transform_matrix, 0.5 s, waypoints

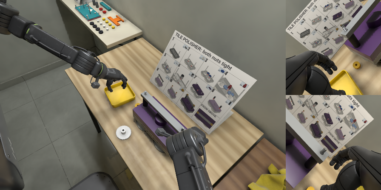R 483 -145 152, 1 0 -100, 99 15 1, 43, tips 13 11 105, 20 67 105, 5 67 105, -8 34 55, -18 32 50. L 426 224 142, 1 0 -100, -98 19 -1, 43, tips 12 -12 105, 20 -67 105, 5 -67 105, -8 -34 53, -18 -33 48. Base. Camera 213 -239 724, 38 49 -79, 80 -60 0
right matrix: -0.153 0.988 0.005 0.483 0.988 0.153 0.003 -0.145 0.003 0.006 -1.000 0.152; gripper: 0.043; thumb: 0.013 0.011 0.105; index: 0.020 0.067 0.105; middle: 0.005 0.067 0.105; ring: -0.008 0.034 0.055; little: -0.018 0.032 0.050
left matrix: -0.187 -0.982 0.012 0.426 -0.982 0.187 0.002 0.224 -0.005 -0.012 -1.000 0.142; gripper: 0.043; thumb: 0.012 -0.012 0.105; index: 0.020 -0.067 0.105; middle: 0.005 -0.067 0.105; ring: -0.008 -0.034 0.053; little: -0.018 -0.033 0.048
base: 0.000 0.000 0.000

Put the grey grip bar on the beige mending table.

right matrix: -0.051 0.999 -0.002 0.497 0.999 0.051 -0.003 -0.021 -0.003 -0.002 -1.000 0.190
left matrix: -0.259 -0.966 0.000 0.404 -0.966 0.259 0.001 0.242 -0.001 0.000 -1.000 0.171; thumb: 0.012 -0.011 0.104; index: 0.020 -0.066 0.105; ring: -0.008 -0.034 0.056
